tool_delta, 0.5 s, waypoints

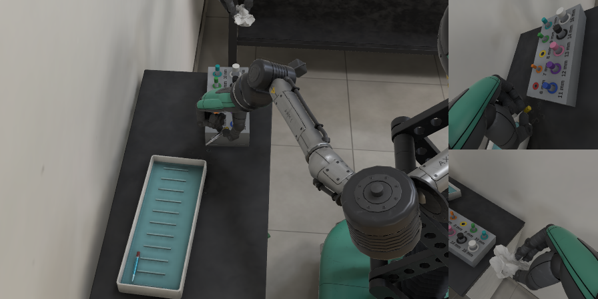R 30 839 1152, 5 93 -36, -99 -1 -15, 9, tips 13 28 126, 25 54 126, 7 51 127, -10 43 57, -22 42 51. L -7 892 822, -12 98 -17, 70 -4 -71, 0, tips 17 -36 106, 19 -55 107, 7 -44 68, -10 -41 60, -21 -40 55. Base. Camera 960, 0 75 66, 100 0 0

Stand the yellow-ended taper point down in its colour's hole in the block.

R499500500500500500491t503516496i498493498m499492496r500500500l501500500 L503489492512504589501t500495498i501504498m500500496r500498496l500498497 B501500500
